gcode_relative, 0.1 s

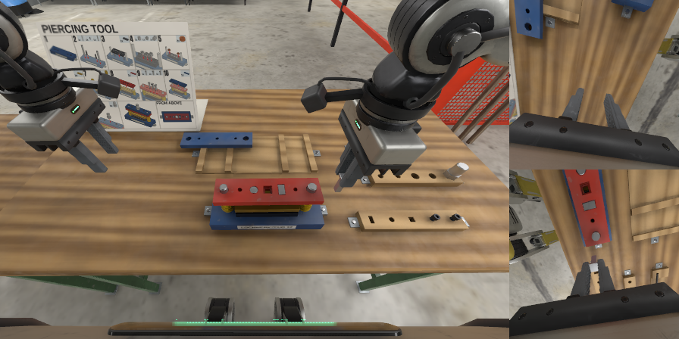R 305 -155 1027, 0 -1 -100, 100 1 0, 15. L 358 291 1012, 0 0 -100, -100 -1 0, 38. Base. Head 0 52. Camera 115 0 1284, 62 0 -79, 0 -100 0

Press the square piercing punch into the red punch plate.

T1 G91 G1 X1.7 Y22.9 Z3.3 A0.0 B0.0 C0.0 S0.0
